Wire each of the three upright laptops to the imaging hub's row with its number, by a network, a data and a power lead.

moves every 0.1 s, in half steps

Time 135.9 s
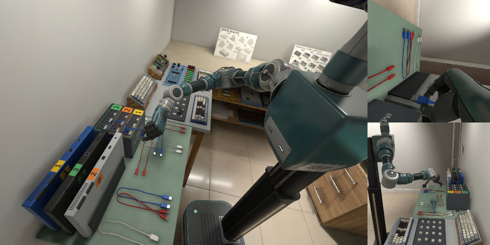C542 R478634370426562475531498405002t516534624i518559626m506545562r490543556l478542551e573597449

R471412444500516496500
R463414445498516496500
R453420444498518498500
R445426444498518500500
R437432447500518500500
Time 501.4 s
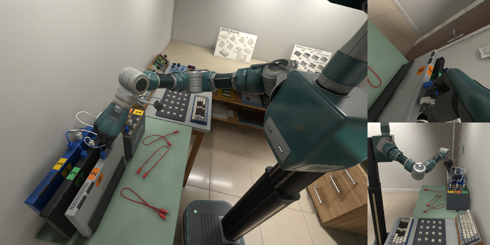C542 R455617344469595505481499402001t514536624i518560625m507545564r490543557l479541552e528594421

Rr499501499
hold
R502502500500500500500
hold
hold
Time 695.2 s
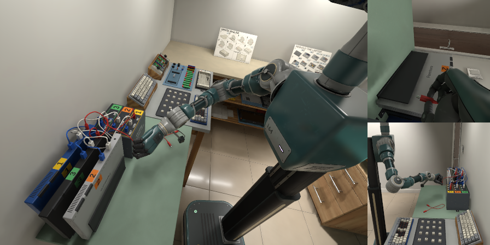C542 R471640357417555502492491401000t517535606i519556608m507545563r490542556l478541551e568610438

R509398513504494498500e475434544
R503398518506494498500e477430542
R500400524506492498500e477422542
R494402531504492498500e481414542
R489410539504492500500
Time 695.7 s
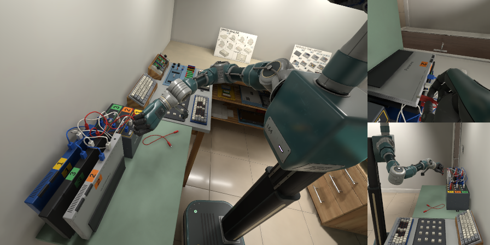C542 R471614363418557499498495400000t517535606i519556608m507545563r490542556l478541551e562591449

R482414548506494500500
R476422554506492500500
R473430560506492500500
R465442565504492500500
R459452566504492500500
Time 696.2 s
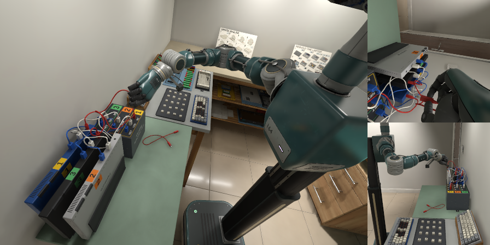C542 R463596379418557496505500400000t517535606i519556608m507545563r490542556l478541551e563573456

R468468551502494502500
R486486523
Rt503510496r500501499
hold
hold
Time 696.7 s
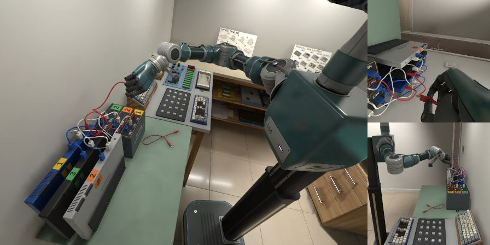C542 R460593385418557494507500400000t517535606i519556608m507545563r490543556l478541551e563572456

hold
hold
R502500496
hold
hold
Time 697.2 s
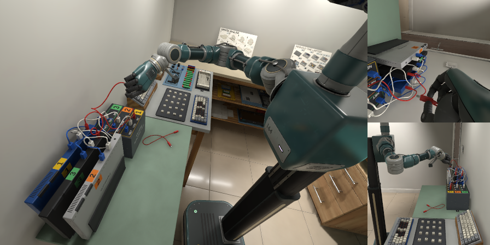C542 R460593384418557494507500400000t517535606i519556608m507545563r490543556l478541551e563572456

hold
hold
R480504522500496500500
R458510548500492500500
R445518559500490502500
R446524555500492502500
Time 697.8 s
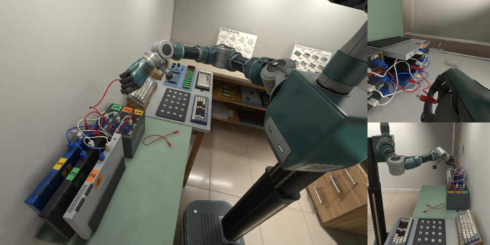C542 R452595393418557490512500401000t517535606i519556608m507545563r490543556l478541551e560575454

R450532546500494502500
R453540540500494502500
R456556532502494504500
R460566525504494504500
R467574515504496504500
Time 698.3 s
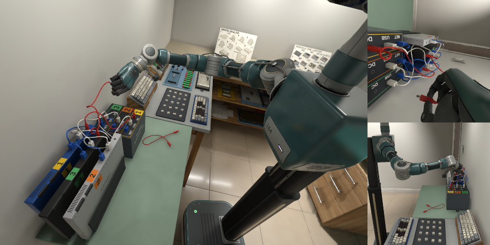C542 R439608403418555486518501402000t517535606i519556608m507545563r490543556l478541551e552584448

R473574508504496502500
R480568504
R488560499e484522477
R496552494
R500544494
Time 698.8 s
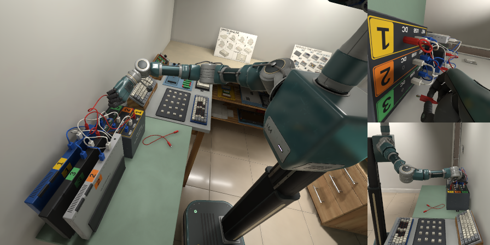C542 R434625404418555485520503402000t517535606i519556608m507545563r490543556l478541551e548592441

R502526494
hold
R502498498
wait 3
R502496498
R502494500
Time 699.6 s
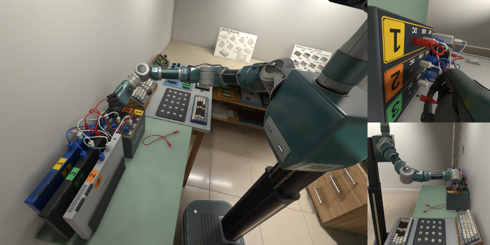C542 R434629403418555485520503402000t517535606i519556608m507545563r490543556l478541551e547593440

hold
hold
hold
R502506496t502511495i502489493l500501500
R502514494
R503516492i501488492
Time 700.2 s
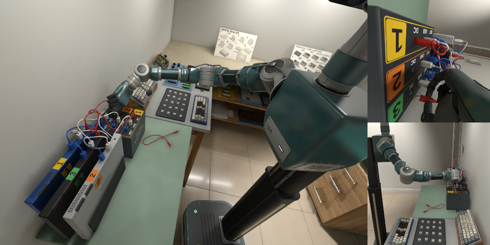C542 R433630403418555485520503402000t517535606i523555608m507545563r490543556l478542551e547594439

R504512494
R504508496
R502506498
R502504498
R502504498
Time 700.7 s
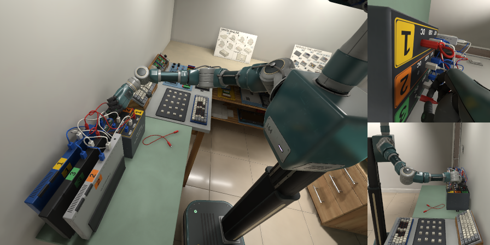C542 R433633403418555485520503402000t517535606i519555608m507545563r490543556l478542551e547595439

R502506498
R502506498
hold
R504504500t504511494i501489493
hold
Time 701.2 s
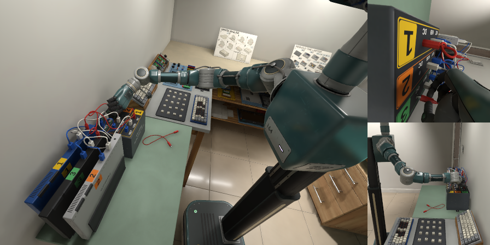C542 R433633403418554485520503402000t517535606i521555608m507545563r490543556l478542551e547596438

hold
Rt504512495i497489493
hold
hold
Rt505512494i501489493
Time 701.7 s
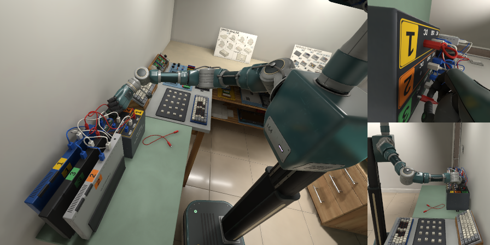C542 R434634403418555485520503402000t517535606i519555608m507545563r490543556l478542551e547596438

hold
hold
hold
hold
hold
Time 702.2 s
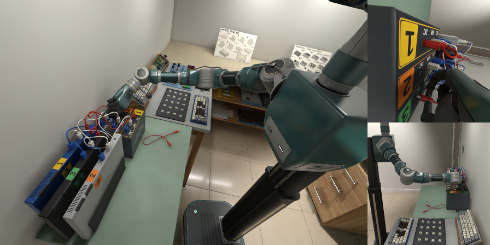C542 R433634403418555485520503402000t518535606i523555608m507545563r490543556l478542551e547596438

hold
R502498498
R500494498t505512494i499489492
R496492496
R493492493
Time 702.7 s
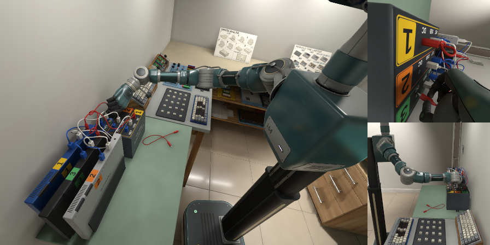C542 R433633403418555485520503402000t520535606i519555608m507545563r490543556l478542551e547596438

R493494491i502490494
R495496492
R498496494
Rt501511495
hold
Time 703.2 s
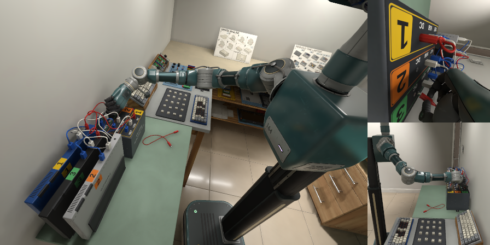C542 R431633402418555485520503402000t521535606i519555608m507545563r490543556l478542551e545596437

hold
R506496502501498512500t501513493i503488492
R508494503500496522500t501514493
R511494507500494528500
R511496507498494528500e520520500
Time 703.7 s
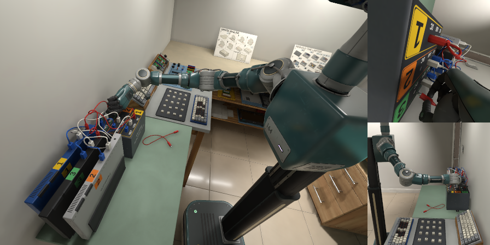C542 R432631403411541482522506403000t520535606i519555608m507545563r490543556l478542551e549598437

R508500505498494524500
R506500504500496520500
R504500500501496512500
hold
hold
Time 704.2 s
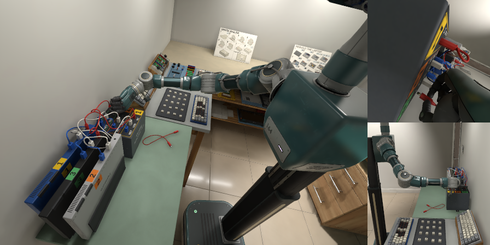C542 R433631404407531479525508403000t520535606i519555608m507545563r490543556l478542551e551602437

hold
R504498494t500513493
R503498490
hold
R502500496
R502502498
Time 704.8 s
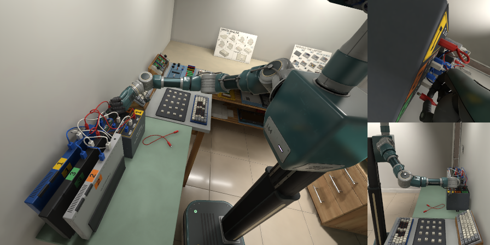C542 R433632403407531479525509403000t520535606i519555608m507545563r490543556l478542551e551602437

R502502498
R502502498
R504504498
R504504498
hold
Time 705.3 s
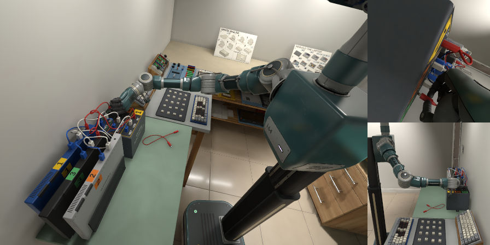C542 R433633403407531479525508403000t519535606i519555608m507545563r490543556l478542551e551603436

R502502498
hold
hold
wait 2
R504502498498500496500t501516491i504484488
R506502500493502491500t501517491
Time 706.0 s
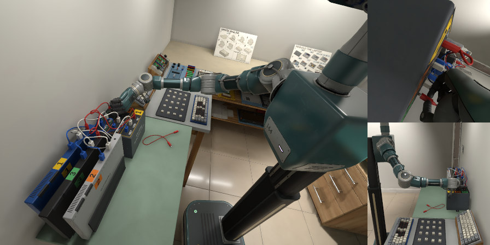C542 R433633403407532479525508403000t519535606i519555608m507545563r490543556l478542551e551603436

R506504500493502489500i504483488
R506504502493500489500
R506506500493500489500
R504510498493500489500
R504512498495500486500
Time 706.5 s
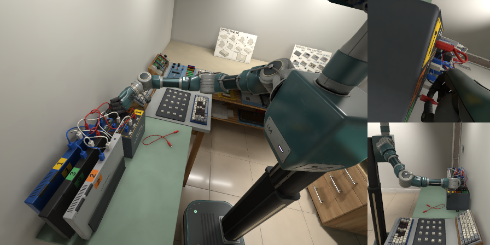C542 R433634403411539477524498403000t517535606i519555608m507545563r490543556l478542551e549602436

R504512500495502486500
R504514502495502488500
R506516502497500492500
R506518500
hold
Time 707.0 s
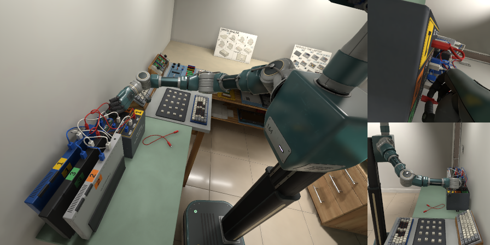C542 R433635403414544476523493403000t515536606i519556608m507545563r490543556l478542551e548601435

R506516498500500498500
hold
hold
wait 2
R506514500502500496500t507521487i505479483
R508514499t507522486
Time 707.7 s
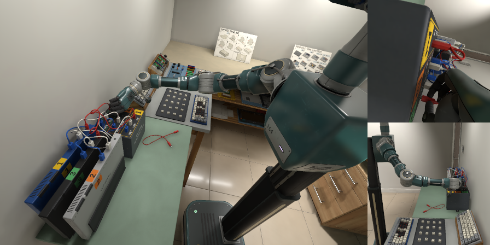C542 R433635403414545476523492403000t515536606i519556608m507545563r490543556l478542551e547601435

R510516499504500494500i506478482
R510518501504500494500
R508520499
R508522499
R508524499
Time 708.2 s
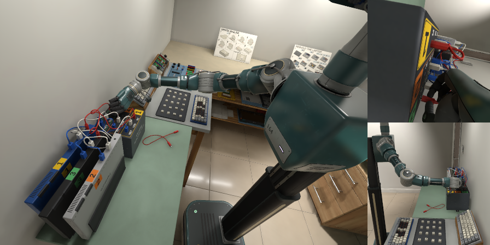C542 R434635403415547477523493403000t515536606i519556608m507545563r490543556l478542551e547600435

R508524501t505523484i505479483
R508520501
R508522499
hold
hold
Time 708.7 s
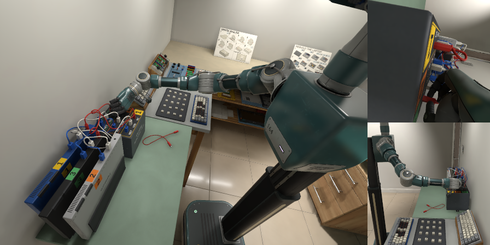C542 R434636403415547477523493403000t513536605i518556608m507545563r490543556l478542551e547601435

hold
Rt507522486
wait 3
R506512498t508519488i505480485
R504506496t507517490i504482487
R502500496t507516491i504483488
R502494496t507515491i504484489
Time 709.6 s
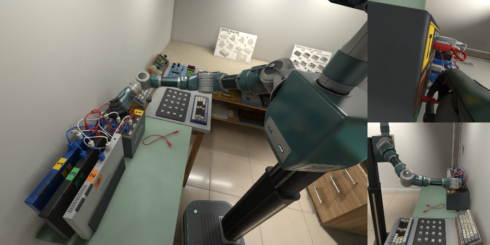C542 R434636403415548477523493403000t514536606i519556608m507545563r490543556l478542551e547601435

R502490496t506515492i503485490
R502488496500500500500t505514492
hold
Ri503486491
hold
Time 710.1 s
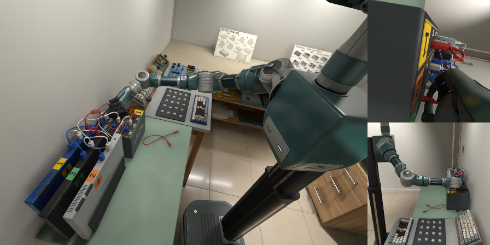C542 R434636403416548477523493403000t517535606i519556608m507545563r490543556l478542551e548600435

Rt503514492i503487491
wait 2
Rt501507496i501493496
R506498498t499500500i500499500
Rt500499500i500501500
R506498498t500499500i500502500
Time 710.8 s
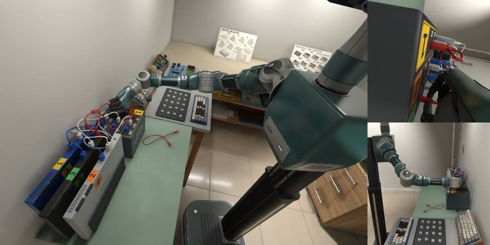C542 R434635403415548476523493403003t517533607i518556609m507545563r490543556l478542551e548600436

R512494499t500498499i500502499
R520486502t500497500i500503500e516488519
R529470508t500494501i499507500m500499504r500498504l501498502
R531456508t500497500m500499506l500499502
R529438506t500500499m500500506r500498507l500499504
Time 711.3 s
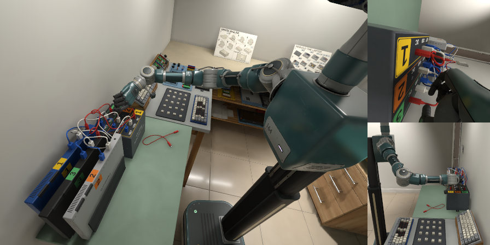C542 R439628404416548477523493403011t517528607i518564608m507544568r490541559l478541553e553597441

R529430506500498498500m500500506l500499503
R548448518505496488500t500501500m500500505r500500504l501498504
R569476531510492477500r500500502l501499504e536448543
R577502532512490471500m500500502r500500502l501499503e531448538
R574516522514488469500r500500502e520462524
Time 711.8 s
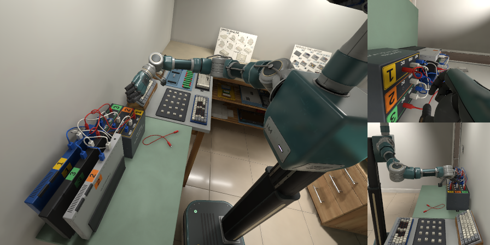C542 R455621411426563476527495404010t517529607i518564608m507544574r490540565l479539559e561585451

R569528512515488467500l500500501e511476513
R565532509515488467500e507480509
R565536509515488467500
R565538509515488467500
R567540505517488466500
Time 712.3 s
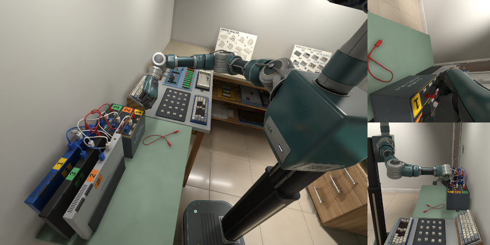C542 R472631414451585480536499407010t517529607i518564608m507544574r490541566l478539560e564580454

R564542503517488466500
R564544503517488466500
R564546503517488466500
R564546503518488468500
R562548503518488468500
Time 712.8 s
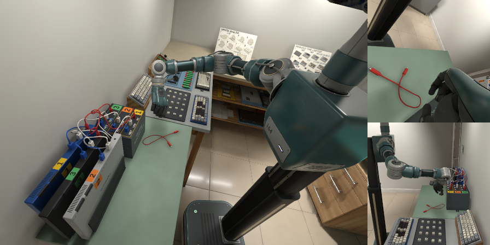C542 R490644415480597491546501411010t517529607i518564608m507544574r490541566l478539560e563580454

R562548501519488468500
R560548501519490468500
R558550501519490468500
R558554503519490468500
R556554503519490468500e481520484
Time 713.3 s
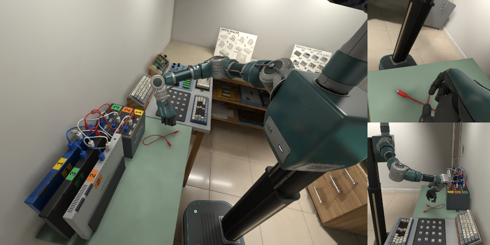C542 R506658417509599507555501416010t517529607i518564608m507544574r490541566l478539560e560585451

R552556504518492470500
R540556503514494479500
R530552502511496485500
R518532501505496492500
hold
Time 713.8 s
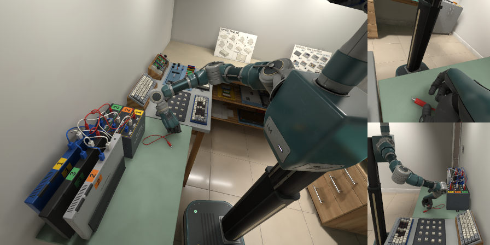C542 R515670419524596517559500419010t517529607i518564608m507544574r490541566l478539560e556591447

hold
hold
R504508500498504500500t500498500i500502500
R506520502496506500500
R508526503496506500500
R508524501496504500500
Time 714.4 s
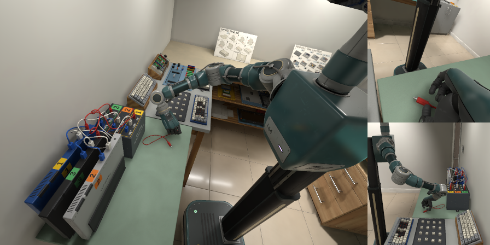C542 R515673419524596514557498418012t517528607i518566608m507544574r490541566l478539560e557592446

R506522500496504500500
R504520500
R504516500
R504512498
R502506498
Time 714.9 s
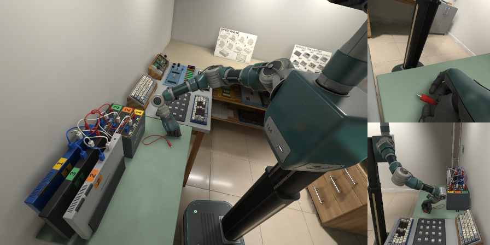C542 R516678419524596512555497417013t518528606i518566608m507544574r490541566l478539560e557595445

hold
hold
R502500498t499505501i500494500
hold
R502500496i501494499
R502500496t500502500i501494500
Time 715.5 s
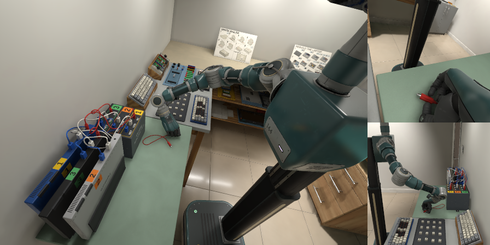C542 R516678419524596512555497417006t518532607i518561608m507544574r490541566l478539560e557595445

Ri501495500
Rt500502500i501495500
Rt499500500i500499499
Rt499502499i500497498m500500499r500500499l501500499
R502498500t500506497i501494496m500500497r500500497l501500497
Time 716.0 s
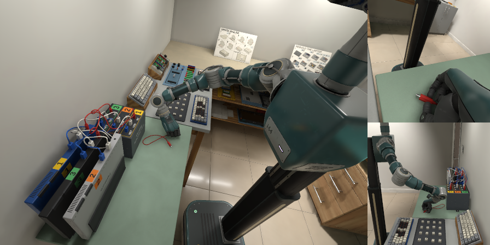C542 R516678419524596512555497417002t518533606i519556608m507544574r490541566l479539559e557595445

R502494500t501509495i502491495
R502486500m500500497r500500497l501500497
R502476498t501509496i501490495m500500497r500500497l501501497
R502466498m500500497
R498454496t501508497i502491496m500500497r500500497l500500498
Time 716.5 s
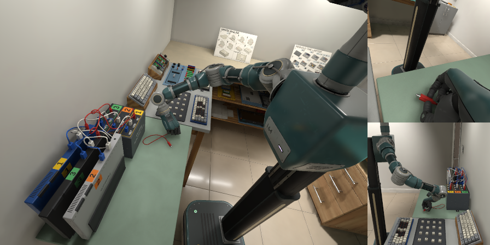C542 R516674419524596512555497417000t518534606i519555608m507544569r490540561l479540555e558593446

R494448496t500505498i501494498m500500497l500500498
R496464496m500500497r500501497l500500498
Ri501494497m500500497l500501498
Rm500500497r500501498
hold
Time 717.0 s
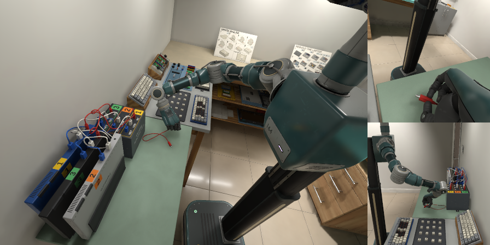C542 R515667419524596512555497417000t518534606i519555609m507544564r490541557l479540552e558590448

hold
Ri501494496m500501499r500501499l500501499
hold
R502500498
hold
